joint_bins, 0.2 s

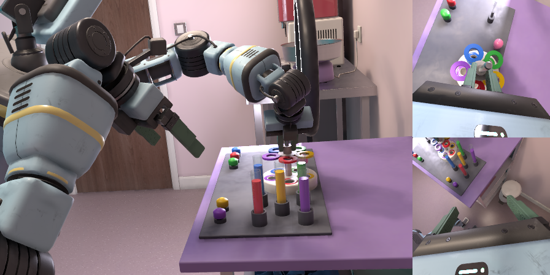R joints 98 44 -32 131 -91 99 27, 428 -153 278, 39 47 -79, 77 -64 0, 110. L joints 134 27 -121 76 -91 101 141, 586 330 115, -9 58 -81, 99 15 0, 21. Torso joints 404. Camera 641 -867 482, -21 94 -26, 98 19 -11

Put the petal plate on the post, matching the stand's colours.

128 128 128 128 128 128 128 255 128 128 128 129 128 128 128 83 128
